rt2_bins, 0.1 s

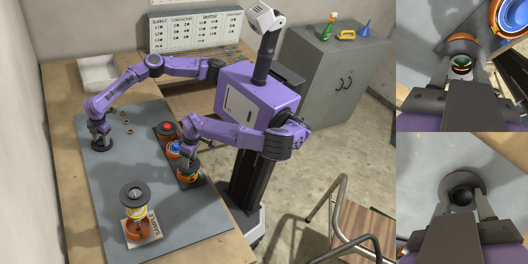R 633 -348 36, 0 0 -100, 45 -90 0, 50. L 406 23 112, 0 0 -100, -89 -45 0, 50. Base. Camera 957 672 1078, -49 -54 -68, -79 60 9

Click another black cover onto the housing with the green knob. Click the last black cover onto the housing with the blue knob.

0 128 128 128 128 128 128 146 128 128 124 128 128 128 147 128 128 128
